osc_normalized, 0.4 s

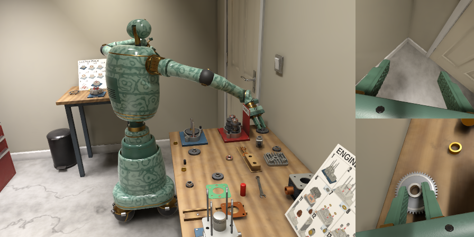R 415 -753 25, -12 -69 -71, -99 17 -1, 23. L 482 413 306, 70 -3 -72, -4 -100 -1, 79. Base. Camera -828 -1664 691, 54 76 -37, 80 -60 -6

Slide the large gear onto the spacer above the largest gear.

[-0.004, 0.001, -0.006, 0.000, 0.000, 0.000, 0.31, 0.000, 0.000, 0.000, 0.000, 0.000, 0.000, -0.43, 0.000, 0.000, 0.000]
